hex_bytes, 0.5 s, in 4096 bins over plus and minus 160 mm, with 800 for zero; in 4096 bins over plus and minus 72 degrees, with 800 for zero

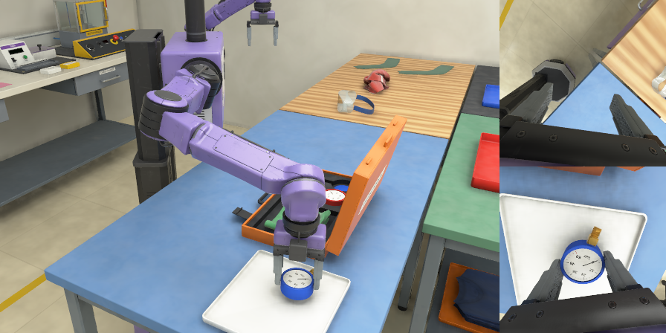R 95 599 698, 0 100 0, 98 0 -19, 66. L 51 351 1834, 0 100 0, 100 0 3, 94. Base. Camera 643, 0 45 90, 100 0 0

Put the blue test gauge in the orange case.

C807865E47FC7FC5B566E800800800800800800000800800800
